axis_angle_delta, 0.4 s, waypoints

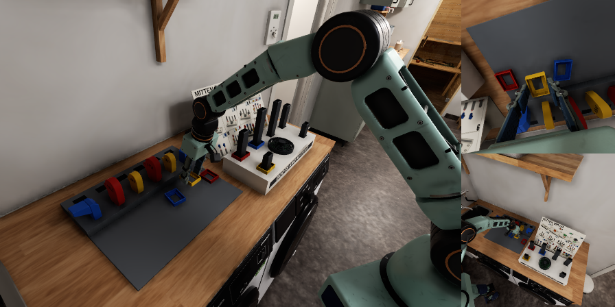R 554 355 72, 20 14 -97, -58 81 0, 45. Base. Camera -52 450 604, 76 -29 -58, -29 -95 9

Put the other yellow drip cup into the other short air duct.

position: 0.2 -4.7 11.0; rotation: 0.02 -0.04 -1.00 7.4; gripper: 4.2
base: 0.0 0.0 0.0
